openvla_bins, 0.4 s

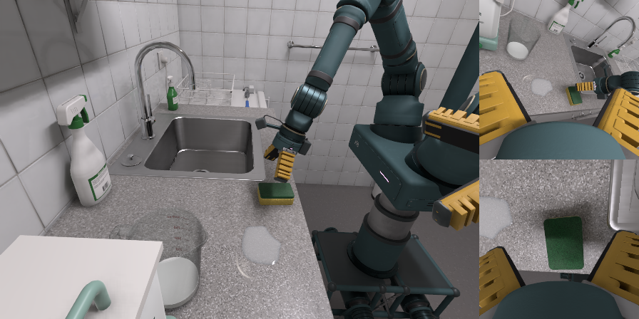R 91 26 680, -38 85 36, -11 -43 90, 87. L 218 4 292, -84 4 53, 30 -78 54, 87. Camera 1376, 4 -86 -52

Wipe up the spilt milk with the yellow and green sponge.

141 135 132 144 140 125 254 128 128 128 128 128 128 254
